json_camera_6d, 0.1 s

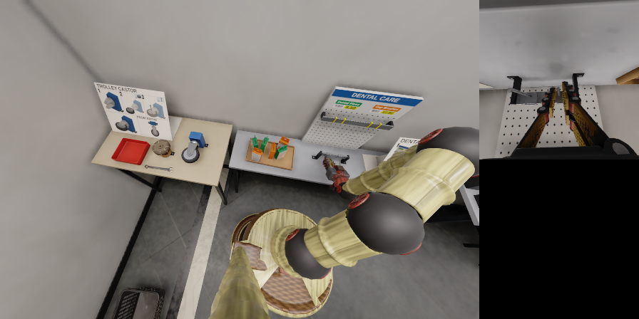R 535 10 967, 16 -48 86, -98 -17 8, 14. Base. Camera 940, 0 -43 -90
{"arm": {"position": [0.535, 0.010, 0.967], "rotation": [-0.106, 0.861, 0.498, -0.982, -0.169, 0.084], "gripper": 0.014}, "base": [0.000, 0.000, 0.000]}

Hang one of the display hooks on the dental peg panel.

{"arm": {"position": [0.535, 0.010, 0.967], "rotation": [-0.106, 0.861, 0.498, -0.982, -0.169, 0.084], "gripper": 0.000}, "base": [0.000, 0.000, 0.000]}
